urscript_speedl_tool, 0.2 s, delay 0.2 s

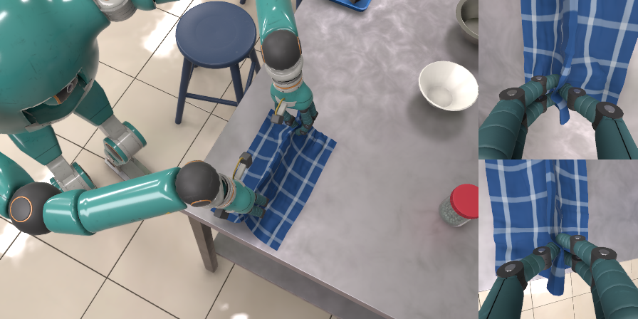R 34 884 303, 42 89 17, 82 -30 -48, 0, tips 0 -6 147, 12 5 148, -12 6 147. L 135 885 486, 24 96 -14, -85 28 44, 0, tips 0 8 146, 12 -4 147, -12 -3 147. Camera 1723, 0 91 41, 100 0 0

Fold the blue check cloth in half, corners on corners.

speedl(in_tool([0.028, 0.155, -0.067, -0.55, 0.00, -0.21]), a=5) # right
rq_move(255) # right
set_thumb([0.000, 0.000, 0.000]) # right
set_index([0.000, 0.000, 0.000]) # right
set_middle([0.000, 0.000, 0.000]) # right
speedl(in_tool([0.002, -0.156, -0.072, 0.56, 0.01, -0.01]), a=5) # left
rq_move(255) # left
set_thumb([0.000, 0.000, 0.000]) # left
set_index([0.000, 0.000, 0.000]) # left
set_middle([0.000, 0.000, 0.000]) # left
